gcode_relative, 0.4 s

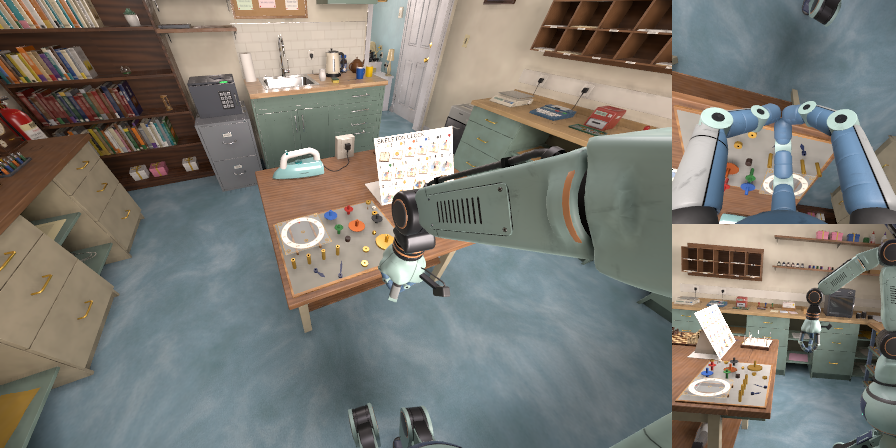R 315 22 186, 0 -1 -100, 0 100 -1, 2, tips 0 -12 142, 7 3 141, -7 3 141. Base. Head -8 44. Camera 56 199 677, 71 -10 -69, -14 -99 0

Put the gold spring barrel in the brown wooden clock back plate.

G91 G1 X0.0 Y0.0 Z0.0 A0.0 B0.0 C0.0 S27.5
M100 (base) 77.2 -50.5 3.7
